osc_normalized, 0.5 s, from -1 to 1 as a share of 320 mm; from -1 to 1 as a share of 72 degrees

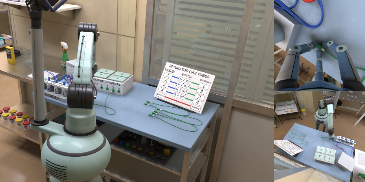R 429 299 19, -1 26 -97, -2 -97 -26, 19, tips 0 -18 146, 15 9 147, -15 9 146. Base. Camera -1013 -704 897, 84 35 -42, 41 -91 5

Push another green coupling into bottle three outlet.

[0.001, 0.005, -0.001, 0.000, 0.000, 0.000, 0.72, 0.000, 0.000, 0.000, 0.000, 0.000, 0.000, 0.000, 0.000, 0.000, 0.000, 0.000, 0.000]
